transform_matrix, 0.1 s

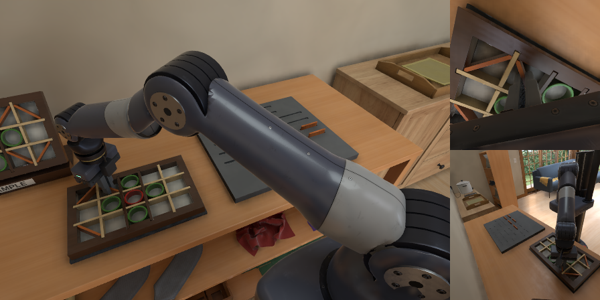R 558 408 34, 0 0 -100, 71 -70 0, 5. Base. Camera 6 302 605, 67 -30 -68, -41 -91 0
matrix: 0.705 0.710 -0.003 0.558 0.710 -0.705 0.003 0.408 0.000 -0.004 -1.000 0.034; gripper: 0.005
base: 0.000 0.000 0.000

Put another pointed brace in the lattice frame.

matrix: 0.705 0.710 -0.002 0.558 0.710 -0.705 0.003 0.408 0.000 -0.004 -1.000 0.030; gripper: 0.000
